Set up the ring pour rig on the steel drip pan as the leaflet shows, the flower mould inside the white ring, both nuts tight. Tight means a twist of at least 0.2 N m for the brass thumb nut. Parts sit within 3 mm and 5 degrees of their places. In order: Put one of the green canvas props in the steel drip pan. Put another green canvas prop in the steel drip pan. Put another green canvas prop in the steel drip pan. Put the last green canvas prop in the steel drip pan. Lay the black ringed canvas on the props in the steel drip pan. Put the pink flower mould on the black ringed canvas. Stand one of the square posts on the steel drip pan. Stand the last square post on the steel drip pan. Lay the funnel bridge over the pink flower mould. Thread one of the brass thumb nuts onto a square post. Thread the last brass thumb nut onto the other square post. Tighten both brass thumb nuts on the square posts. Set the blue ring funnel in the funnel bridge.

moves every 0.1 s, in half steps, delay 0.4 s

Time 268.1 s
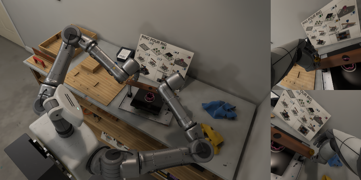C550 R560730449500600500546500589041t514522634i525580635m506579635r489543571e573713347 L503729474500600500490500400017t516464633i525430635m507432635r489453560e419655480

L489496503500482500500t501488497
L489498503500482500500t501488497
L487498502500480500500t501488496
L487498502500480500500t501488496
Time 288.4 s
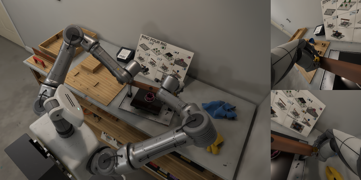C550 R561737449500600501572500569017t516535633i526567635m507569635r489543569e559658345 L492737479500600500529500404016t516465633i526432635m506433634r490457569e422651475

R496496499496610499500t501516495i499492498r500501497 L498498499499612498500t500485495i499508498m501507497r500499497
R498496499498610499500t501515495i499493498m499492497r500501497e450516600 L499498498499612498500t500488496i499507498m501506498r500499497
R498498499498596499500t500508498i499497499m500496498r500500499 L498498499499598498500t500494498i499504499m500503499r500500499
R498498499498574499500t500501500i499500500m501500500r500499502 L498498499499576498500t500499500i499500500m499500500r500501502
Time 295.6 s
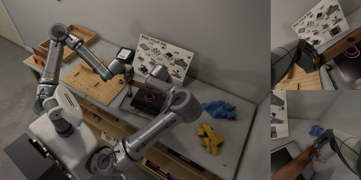C550 R561737449500600499599500513028t515528634i527574635m506572635r489543565e549653366 L492737479501600499467499406028t515472633i525427635m507428634r490457567e400655485

R498496499504448501500t500501500i500499500m499500500 L496500499501448502500t501494498i500502499m500503499
R496496501504498501500t501512497i499494498m499495498r500500498 L496500499501498502500t501486496i499506498m500506497r500500497
R496496501502546501500t502522492i498489496m499491496r500500497e491492531 L496498499499544502500t502480493i498509497m500510496e478498510
R494498500499580502500t502523492i498489496m500490496r500500497 L494498500500580500500t502480494r500500497
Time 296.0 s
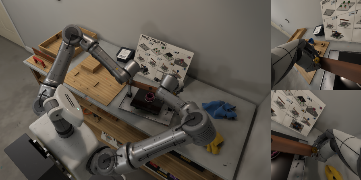C550 R561737449501600499562500579021t515531634i526569635m507568635r489543571e558658346 L492737479501600500542499409022t515469634i526431635m507430635r490457571e421651476

R494496500500600500500t502521493i498487496r500500497e467474586 L494498500500600500500t501480493i498510497m499510496r500500497
R496496501500610500500t501519494m500494498r500500497 L494498500500610500500t501481494r500500497
R498496501499612498500t501518494m500495498r500500497e448478610 L496498501499612498500t501483494i499510497m499509496r500500497e394530551
R496496501499612498500t501516495i498490497m500497499r500500497 L498498501499610498500t501484495r500500497
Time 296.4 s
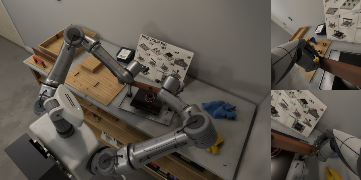C550 R561737449500600500569500573016t516535633i526569635m506565633r489544569e559659344 L492737479500600500534500406018t516466633i525432635m507432635r490457568e423651475

R496496501498610499500t500514496m500498500r500501497e446500607 L498496499499610498500t500484495i499509497m500507497r500499497
R498498499498610499500t500512497i498491498m500499500r500501497 L498496499499610498500t500485495r500499497
R498498499496602499500t500508498i499494499r500500499 L498498499499604498500t500490497i499506498m500505498r500500499e429526515
R499498498498582499500t500502499i500499499m500499499r500499501 L498498499499584498500t500498500i500501500m500501500r500501501
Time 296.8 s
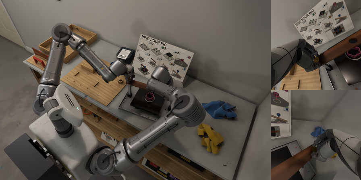C550 R561737449500600501600500500015t516535633i527569635m506564633r489544566e551654362 L492737479499600500455500411017t516466633i525432635m506432635r490457565e404654484

R501498496498552499500t500500499i500500499m500500499r500499502 L501496498499550498500t500501500i500499500m500499500r500501502
R501498496498502501500i500501500 L501496498499502498500
R499498496500456500500t500501500i500501500m500501500e507490481 L501496498499456498500i500499500m500499500
R499498496500422500500t500499500i500501500m500502500 L499498496500420500500t500501500i500499500m500499500e543490496
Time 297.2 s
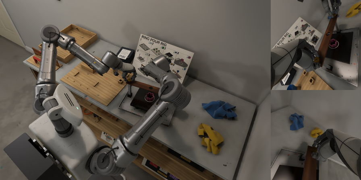C550 R560737450500600501572500430016t516534634i527569636m506565634r489544563e541655381 L492737479499600501405499468018t516466634i526432635m506432635r490456562e385661489

R499496496500400500500t499497500i500504500m500505501 L500498494500400500500t500503500i500497500m500496500
R502498494500392500500i499504500m500505500 L502498494502392501500t499503500i500497500e594468477
R501500496502390501500t500497500m500505500r500500502 L502498494502390501500r500500501
R501500496502390501500i499500500m500503501r500500503e552512400 L503498497501390502500t500502500r500500504e615464456
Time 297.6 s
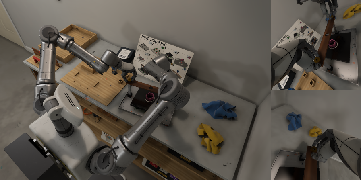C550 R561737450500600500578500437019t516533633i527571635m506565633r489543565e540656383 L492737479500600499409500459021t516468634i526430635m506431635r490457564e383661490

R499498496502388501500t500501501i499497500m501500502r500500506 L501498496501390502500t500498500i500502500m501501500r500500507
R499498498501390502500t500503501i500495500m501498502e547530401 L499498496503390503500t501496500i500504500m501504500
R499498498501398502500i500495500m501496501 L499498498501396504500i500504500
R499498498504418501500t501504500i500495500 L499498498501416504500i500504500m500504500
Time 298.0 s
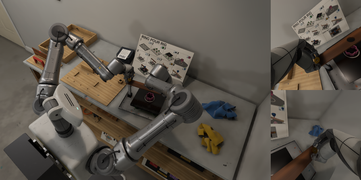C550 R561737450500600499599500513027t515530633i526575635m506571633r489543566e549653366 L492737479501600499466499406027t515471634i526427635m506427635r490457564e400655485

R500498500504448501500t501507498i499497499m500496498e512514466 L498500499501450502500t500494498i499503499m500502499e547500474
R498498501502498501500t502517495i499492498m499492497r500500497 L496500499501498502500t502481494i498509497m499508497r500499497
R496496501502544501500t502521493i498490497m499490496 L494498500499544502500t503471489i498513495m499513494r500500497
R494496500502580501500t501517495m499492497r500500497 L494498500500580500500t502474490r500500497
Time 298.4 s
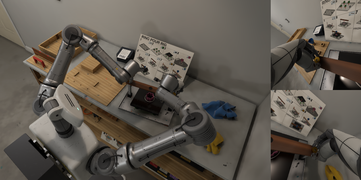C550 R561737449501600499562500579022t515532634i526570635m507569636r489543571e559658346 L492737479501600499542499409021t516468634i526430635m507430635r490457571e421651476

R494496500500602500500t501516495r500500497e467474586 L494498500501600498500t502476491m500513495r500500497
R496496501500610500500t501513496i499492498m500494498r500500497 L494496500501610498500t501478492r500500497
R496496501500610500500t500512496i499494498m500496498r500500497e448478610 L496496501498610499500t501479493i498511497m500512496r500500497e396530549
R496496501498610499500t500510497m500497499r500501497 L498498499498610499500t501481493i498510497m500511495r500500497
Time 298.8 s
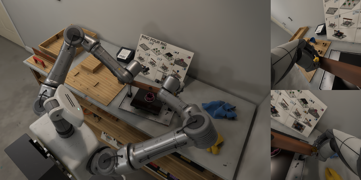C550 R561737449500600500568500573016t516535634i526569635m507566635r489543568e559659344 L492737479500600500534500406016t516464633i525433635m506431634r490456568e423651474

R496496499496612499500t500509498i499495499r500501497 L498496499499610498500t500483494i499508498m499510496r500499497e395540538
R498496499496612499500t500508498m500497499r500501497 L498496499499610498500t500485495i499507498m499508497r500499497
R498496499498604499500t500506498i500496499m500498499r500500499 L498498499499604498500t500490497i499504499m500505498r500500499e429526517
R498498499498582499500t500502500i500499500m500499500r500500501 L498498499499584496500t500498500i499501500m501501500r500501501
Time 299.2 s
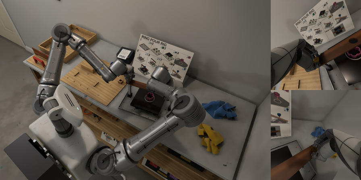C550 R561737449499600501600501501017t516534634i525569635m506566635r489543565e551654362 L492737479499600500455499411016t516465633i526433635m507431635r490456565e404654484

R501498498498556499500t500500499i500501500m500501500 L499498498499558498500t500501500i499500500m501500500r500501502
R501498496498530499500 L501498498499528498500i500499500m500499500
Rt500500499i500501500m500501500 L501498498499508498500
R499498496t500499500i500502500m500501500 Lt500500499i500499500m500499500
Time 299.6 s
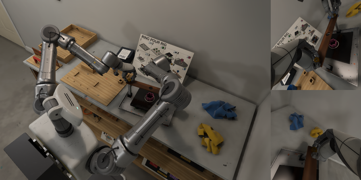C550 R561737450500600501572501430018t516534634i526569636m506566635r489544562e542656381 L492737479499600501405499468017t516465633i525433635m507431635r490456562e385661489

Rt499497500i500504499m500504499 Lt500503500i500496500m500496500
Rt499496500m500504499 Lt499504500m500496500
Ri500502500m500505500r500499502
Rr500499505 Lm500500499r500500501
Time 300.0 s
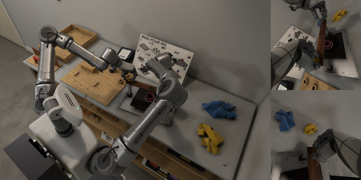C550 R561737449500600500557500418021t516532634i526570636m506567635r489544563e539658387 L492737479500600500401500487021t516467634i525431635m507429635r490456564e382661490

Rr500499506 Lt500501500m500501500r500500504
R499498498500486500500m500501501r500500505 L501498498500486500500t500502500i500499500r500500505
R499498498500464500500r500500503e504490485 L501496498500464500500t500502501m500500501r500500505
R499498496500436500500t500499501 L499498496499436502500r500500504e532492497
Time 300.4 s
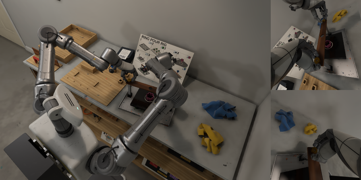C550 R561737449500600500557500418029t515528634i526574635m507572634r489544564e539658387 L492737479500600500401500487028t515471633i525427635m507426635r490456564e381662490

R499498496500410500500r500500501 L500498494499410502500
R499498496502394501500 L502498494502394501500e582474484
R502498494502390501500 L502498494502390501500
R502498494502390501500e551504404 L502498494502390501500e611464461
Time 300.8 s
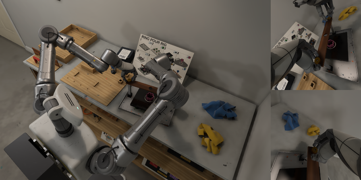C550 R561737450500600500571500430030t515528634i525574635m507574636r489543570e540657385 L492737480500600499405500468030t515473634i525427635m507426635r490457569e382662490

R501500496502390501500t500502500m500499500 L501500496501390502500t500499500i500499500m500501500
R501498498502392501500t501505500i500496500m500496500e549528402 L501498496503392505500t501495500i500503500m500504500e615474448
R501498498501392502500t501506500i500495500m500495500 L499498498501392504500t501494500i500504500m500505500
R499498498503404503500t501505500i500495500m500495500e532530424 L499498498501404502500m500505500
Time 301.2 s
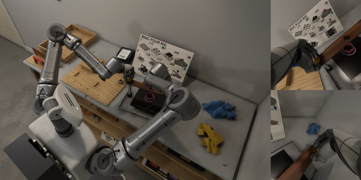C550 R561737449500600499600500501031t515527635i525574635m507574636r489543571e548653369 L492737479501600498455499410030t515473634i525426635m507426635r490457571e397657487

R498498499504426501500t500505499i500498499m500497499 L499500498501426504500t501497500i500504500
R498496499504470501500t501511497i499495499m500495498r500500498 L496500499501470504500t500494498i500502499m500503498
R498496501502518501500t501515495i499493498m500494497r500500497 L494500498499518502500t501484495i499506498m499507497r500500497
R496496501502560501500t501513496r500500497e486488542 L494500500500560500500t502478492i499509497m499509496e463500519
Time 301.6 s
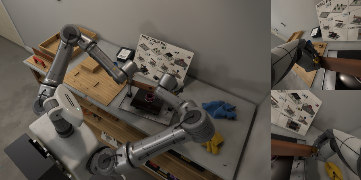C550 R561737449500600498569501573022t515532635i526570636m507570636r489543571e558658349 L492737479502600499534499406022t515468634i525429635m507430636r490457571e418651477

R494496500502592501500t501512497i499492498m500494498r500500497 L494498500500590500500t501482494i499509498r500500497
R494496500500608500500t500511497r500500497e462474595 L494498498500606500500t501483494i499510497r500500497
R496496501498610499500t500511497r500500497 L496498501498610499500t501484495m500509497r500500497
R498496501498610499500t500510497i499494498m500496498r500500497e447482612 L498498501499612498500t501484495i498509497r500500497e392532548
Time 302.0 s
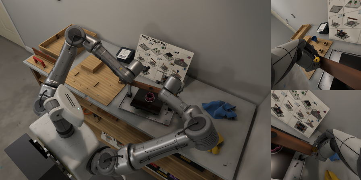C550 R561737449500600500561500579017t516535634i526569635m507568635r489543569e560660343 L492737479500600500542500409018t516465634i525430635m506432635r490457570e424651474

R498496501499612498500t500509498i499495499m500497499r500501497 L498498499499612498500t500485495i498508498m501508497r500500497
R496496499499612498500t500507498i499496499r500501497 L496496499499610498500t500485495m501507497r500499497
R498496499498610499500t500506498m500498499e451518596 L498496499499610498500t500487496i499507498m500506497e414534523
R499496498498596501500t500503499i500498499m500499499r500499500 L500498500499596498500t500494498i500503499m500503499r500500499
